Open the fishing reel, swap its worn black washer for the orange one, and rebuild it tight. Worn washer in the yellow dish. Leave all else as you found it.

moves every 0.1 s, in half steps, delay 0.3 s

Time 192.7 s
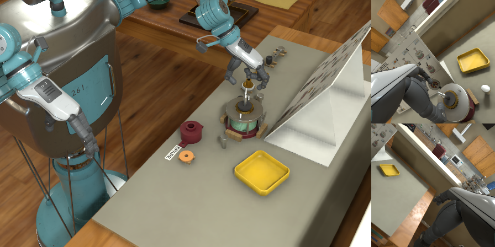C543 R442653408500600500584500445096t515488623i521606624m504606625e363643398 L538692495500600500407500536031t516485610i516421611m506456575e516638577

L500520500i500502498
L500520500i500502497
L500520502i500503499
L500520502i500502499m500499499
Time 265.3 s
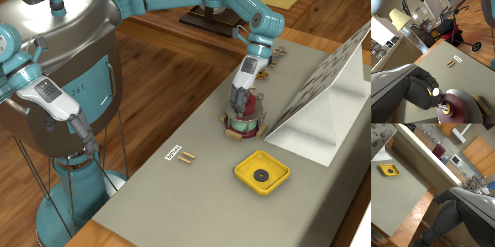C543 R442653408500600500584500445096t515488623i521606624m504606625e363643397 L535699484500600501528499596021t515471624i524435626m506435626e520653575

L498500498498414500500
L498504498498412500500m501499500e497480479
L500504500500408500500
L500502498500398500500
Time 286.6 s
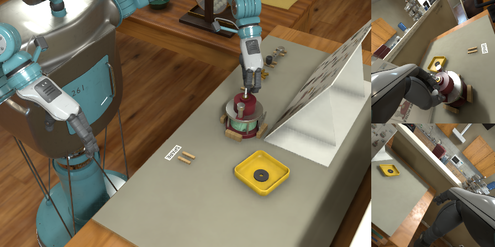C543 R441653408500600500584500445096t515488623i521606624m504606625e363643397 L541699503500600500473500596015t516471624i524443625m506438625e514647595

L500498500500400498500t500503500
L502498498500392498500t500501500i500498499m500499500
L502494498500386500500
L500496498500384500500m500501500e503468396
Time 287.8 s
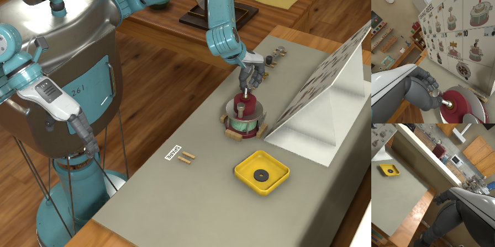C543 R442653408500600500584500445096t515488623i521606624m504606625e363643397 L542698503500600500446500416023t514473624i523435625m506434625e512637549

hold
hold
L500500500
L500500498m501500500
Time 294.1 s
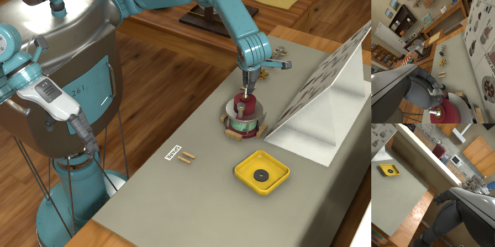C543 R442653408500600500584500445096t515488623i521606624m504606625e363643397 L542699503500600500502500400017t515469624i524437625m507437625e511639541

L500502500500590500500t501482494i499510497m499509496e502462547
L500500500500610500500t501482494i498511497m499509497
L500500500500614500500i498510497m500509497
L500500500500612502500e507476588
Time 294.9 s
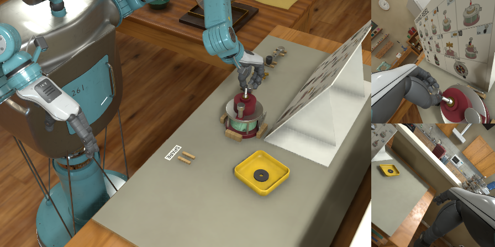C543 R442653408500600500584500445096t515488623i521606624m504606625e363643398 L542699504500600500412500452013t515467624i524438625m506439625e512630564

L500500498500612502500
L500500498498604502500
L500502498498596500500e496534560
L500502498500590500500
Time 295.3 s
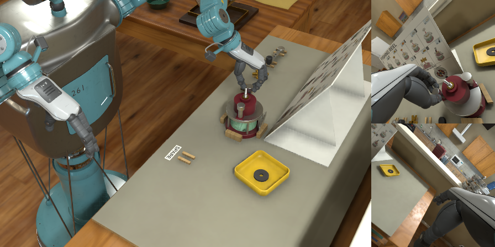C543 R442653408500600500584500445096t515488623i521606624m504606625e363643397 L542699504500600501405500532013t515467624i524438625m506439625e513635586

L499500496500586500500e507544523
L499500496500582500500e515558510
L500502498498556502500
L498502498498524502500
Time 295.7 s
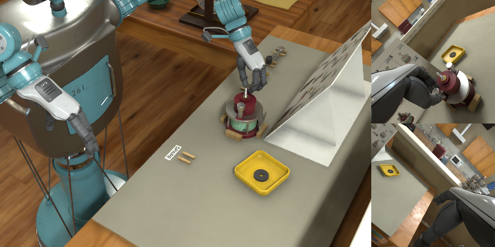C543 R442653408500600500584500445096t515488623i521606624m504606625e363643397 L542699504500600501448500585013t515467624i524438625m506439625e513643595

L498500498500506500500
hold
hold
L498500498502498502500t501484495i499507498m500507497
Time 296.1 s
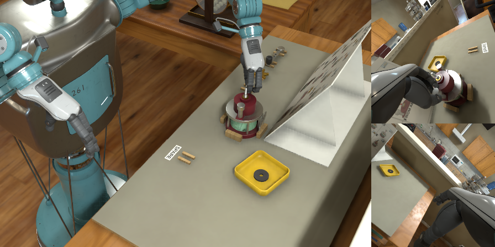C543 R442653408500600500584500445096t515488623i521606624m504606625e363643398 L542699504501600499478501598013t515467624i524439625m506440625e514649596

L498500498502490502500t500493498i500503499m500503499
L496498498502460502500t500501500i500499500m500499500
L496498498502430500500t500501500
L496498498502412500500t501501500i499498500m500498500e500480488
L498498500500404500500t501502500i500497500
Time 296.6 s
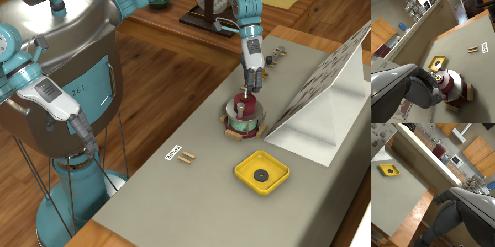C543 R442653408500600500584500445096t515488623i521606624m504606625e363643397 L542699504500600499472501596014t515468624i524438625m506439625e514647596

L500498500500398500500t501503500i500496500m500498499
L500496498500392500500i500498500
L500496498502386498500
L502498498502382498500
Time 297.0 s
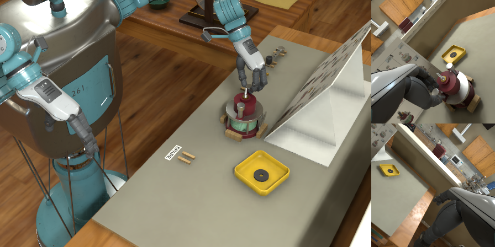C543 R442653408500600500584500445096t515488623i521606624m504606625e363643397 L541699504499600500421500561020t515470624i524436625m506436626e514643590

L502500498502382498500e497470387
L500500500502384498500m500499500
L500500500502384498500e490496394
L500504500502382498500e483498401
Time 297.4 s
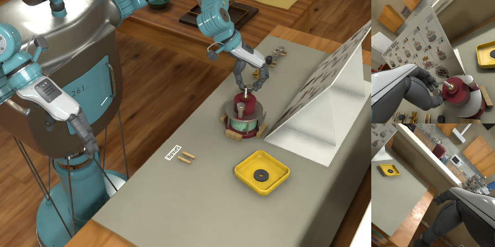C543 R442653408500600500584500445096t515488623i521606624m504606625e363643397 L542698504499600499401499485023t515472624i524434625m506434625e516637570

L500504500502384498500e476496402
L498502500502386498500e479508415
L500500498502396500500t500501500e481518431
L500500498502436500500
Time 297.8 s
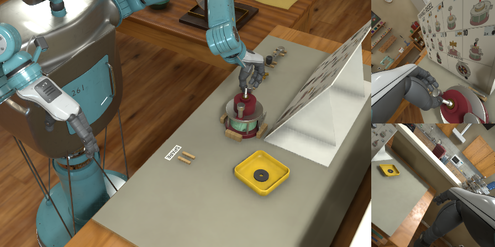C543 R442653408500600500584500445096t515488623i521606624m504606625e363643397 L542699504500600499446499416023t515472624i524434625m506434625e513636549

hold
hold
hold
hold
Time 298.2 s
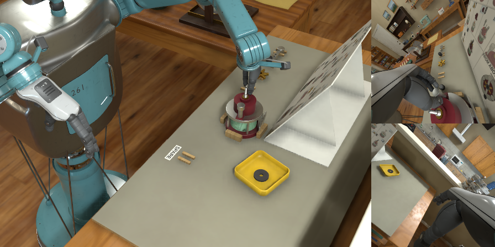C543 R442654408500600500584500445096t515488623i521606624m504606625e363643398 L542699503500600500503500400024t515472624i524434625m506434625e510639540

Lt500499500
Lt500495500i500504500m501504500
hold
Lt500495500i500505500m500504500
L500500500500502500500t500501500i500499500m500504500
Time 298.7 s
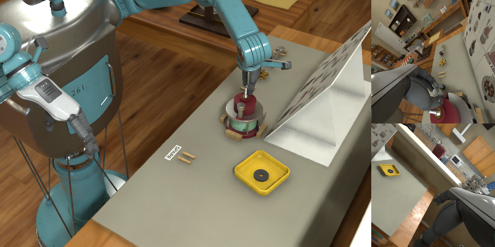C543 R442653408500600500584500445096t515488623i521606624m504606625e363643398 L542699503500600500503500400023t515472624i524434625m506434625e510639540

L500500500500506500500t500501500i500499500m500504500
L500500500500516500500t500496499i500503499m500501500
L500502500500552500500t501488497i499507498m499503498
L500502500500590500500t501487497m499504498
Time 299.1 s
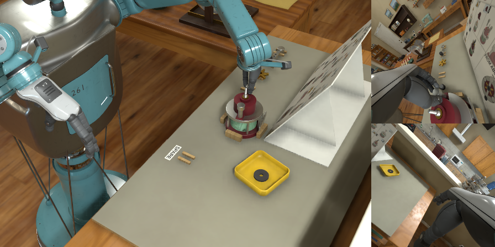C543 R442653408500600500584500445096t515488623i521606624m504606625e363643398 L542699504500600500502500400018t515470625i524436626m507438625e510639540

L500500500500610500500t501487496i499507498m500505497e504460565
L500500500500612500500t501486496i499508498m500506498
L500502500500612500500t501484495i499509498
L500500500500612502500t501482494i498510497m500507497e507488598
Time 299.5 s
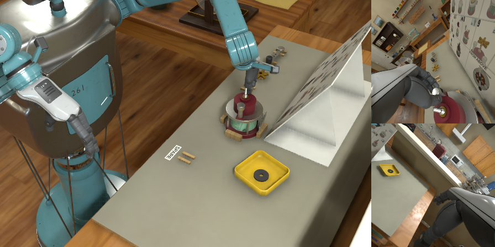C543 R441653408500600500584500445096t515488623i521606624m504606625e363643398 L542699503500600500457500410014t516467624i524438625m506439625e511633549

L500502500500612502500m500508497
L500502500500612500500e506514610
L500502500500612500500
L500502500500612502500e499536599
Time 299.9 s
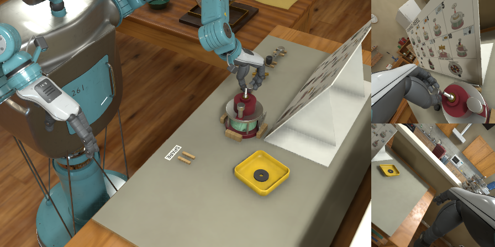C543 R442653408500600500584500445096t515488623i521606624m504606625e363643397 L542699504500600500404500471013t515467624i524439625m506439625e512630569

L500502500500604502500
L498502500498596502500
L498502500500590500500e499532540
L500502498500586500500e505540525
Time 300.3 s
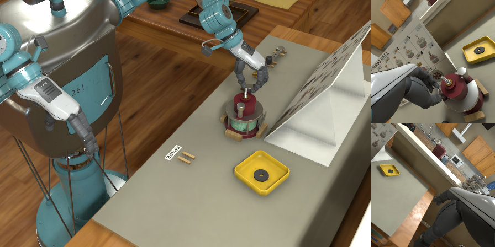C543 R442653408500600500584500445096t515488623i521606624m504606625e363643398 L542699504500600501413500550013t515467624i524439625m506439625e512637590

L500500498500582500500e513554512
L500500498498558500500
hold
L498500498
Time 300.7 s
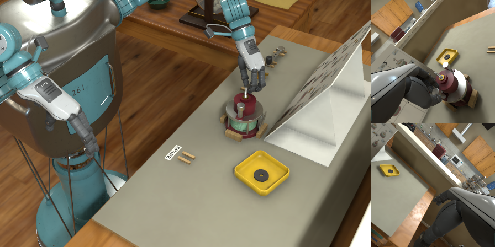C543 R442653408500600500584500445096t515488623i521606624m504606625e363643397 L542699504500600500461500592013t514467624i524439625m506439625e513646596

hold
Lt502484494i499508497m500506497
Lt501493498i499503499m500503499
L498500500502494500500t500501500i500499500m500499500
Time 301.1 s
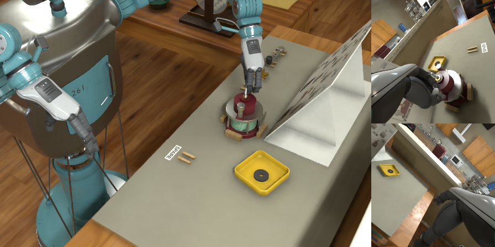C543 R442653408500600500584500445096t515488623i521606624m504606625e363643398 L542699504501600499478501598013t515467624i524439625m506439625e514648596

L498498500502468500500t500501500
L498498500502436500500t500501500i500498500m500498500
L498498500502416500500t500502500i500498500m500498500e499482490
L500498500500406500500t500503500i500496500m500497500
L500498500500400500500i500497500m500498499
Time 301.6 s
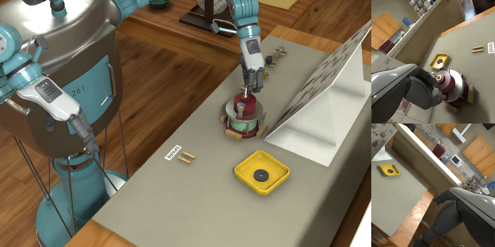C543 R442653408500600500584500445096t515488623i521606624m504606625e363643397 L542699504500600500456500590018t514470624i524437625m506437625e513646596

L500496498500394500500i500499500
L501496496500388500500t501501500m500499500
L500498498500386498500
L500500500502384498500e498470391
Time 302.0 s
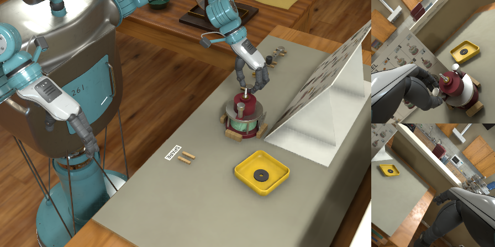C543 R442653408500600500584500445096t515488623i521606624m504606625e363643398 L541698504499600500408499539023t514472624i524434625m506434625e515641587

L500502500502384500500e490474388
L500500498502384500500i500499500
L500504500502384500500e487504397
L498504500502386500500e478498404
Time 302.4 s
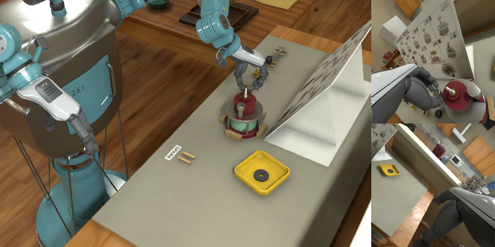C543 R442653408500600500584500445096t515488623i521606624m504606625e363643398 L542698504500600499409500458024t515473624i524434625m506433625e515636565

L498502500502386500500e477504416
L500502498500392500500e481516429
L500502498500428500500
hold
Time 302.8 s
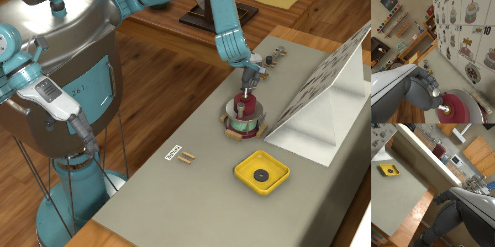C543 R442653408500600500584500445096t515488623i521606624m504606625e363643398 L542699504500600500471500404024t515472624i524433625m506433625e512637546

L500498500500496500500
hold
hold
hold
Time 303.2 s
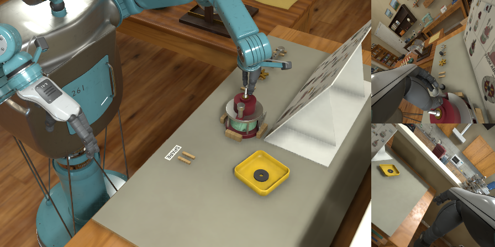C543 R442653408500600500584500445096t515488623i521606624m504606625e363643397 L542699504500600500503500400024t515473624i524433625m506433625e510639540

Lt500495500i500505500m500505500
hold
Lt500495500i500505500m500505500
L502500500500502500500t500500499i500505500m500505500
L500500500500506500500t500501500i499500500m500502500
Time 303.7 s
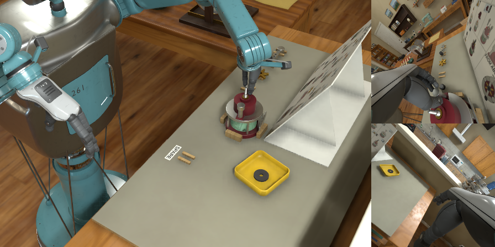C543 R442653408500600500584500445096t515488623i521606624m504606625e363643398 L542699504500600500503500400018t515470625i524437625m506437625e510639540

L500500500500518500500t501492498i499503499m500502499
L500502500500554500500t502483495i498506497m500505497
L500502500500590500500t502481494i499508497m500506497e504466549
L500500500500608500500t501485496
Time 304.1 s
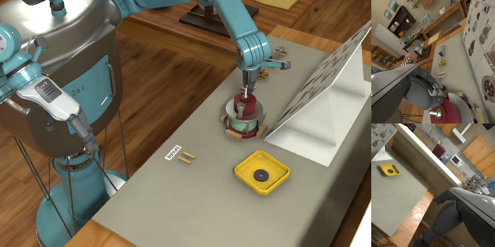C543 R442653408500600500584500445096t515488623i521606624m504606625e363643398 L542699504500600500497500400016t515470624i524438626m506439625e511638541

L500500500500612500500t501484495i499509497e504466575
L500500500500612500500t501483494m500507497
L500500500500612500500t501482493i498510497m500508496e506486594
L500500500500612502500
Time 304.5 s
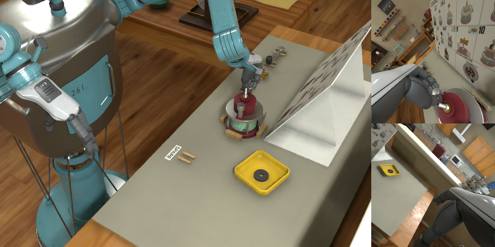C543 R441653408500600500584500445096t515488623i521606624m504606625e363643398 L542699504500600500431500428014t515467624i524438625m506439625e511631554

L500500500500612502500t502482494e506516608
L500500500500612502500
L498500500498612500500
L500502500498606500500
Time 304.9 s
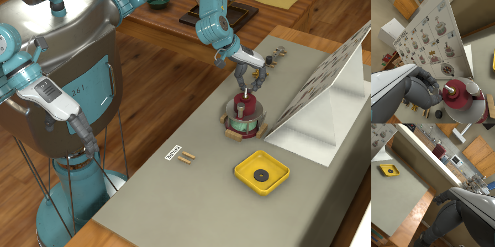C543 R442653408500600500584500445096t515488623i521606624m504606625e363643397 L542699504500600501400500502013t515467624i524438625m506439625e513631575

L500502500500598500500
L498500498500592500500
L498500498500588500500
L500500498500582500500e511546507
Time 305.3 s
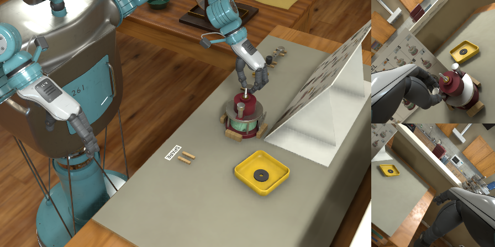C543 R442653408500600500584500445096t515488623i521606624m504606625e363643398 L542699504500600500429500571013t515467624i524438625m506439625e513640593

L500500498500554500500
L498500498500522500500
hold
hold
